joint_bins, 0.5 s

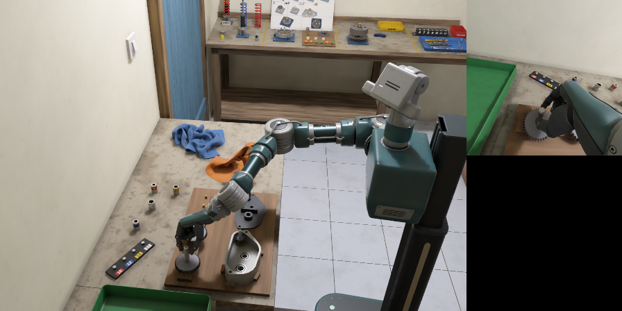R joints 84 -2 -93 74 -138 63 -73, 621 254 96, 11 44 -89, 99 -17 5, 8, tips 15 30 124, 16 63 125, 6 43 74, -10 41 66, -21 39 59. Torso joints 601. Base. Camera 273 1161 1128, 18 -79 -58, -98 -21 -1

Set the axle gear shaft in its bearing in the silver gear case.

128 128 128 128 128 128 128 0 128 133 128 129 122 127 128 128 128 128 128 128 128 128 129 128 128 128 128
